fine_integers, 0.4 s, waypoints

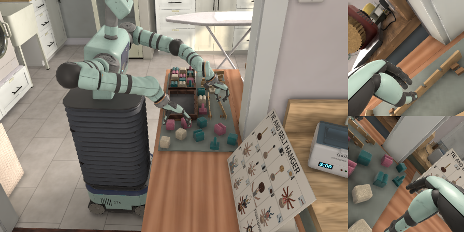R 416 -420 143, 0 0 -100, 100 0 0, 81, tips 13 -10 103, 18 89 104, 3 90 105. L 626 -81 54, 0 0 -100, -98 -18 0, 16, tips 13 -25 104, 18 -53 105, 4 -54 105. Base. Camera 499 -1385 849, -8 82 -57, 100 8 -3
41608,-42001,14276,-22193,-22202,20,8060,1260,-1034,10330,1783,8898,10428,339,8963,10528,62649,-8070,5395,24096,-20095,5,1600,1275,-2494,10429,1772,-5333,10497,351,-5377,10496,0,0,0

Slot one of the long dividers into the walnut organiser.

41575,-41866,14389,-22198,-22208,40,8060,1258,-1031,10331,1784,8896,10429,337,8961,10529,62569,-7912,5375,24094,-20094,5,1606,1314,-2521,10383,1770,-5353,10502,353,-5396,10504,3,12,2
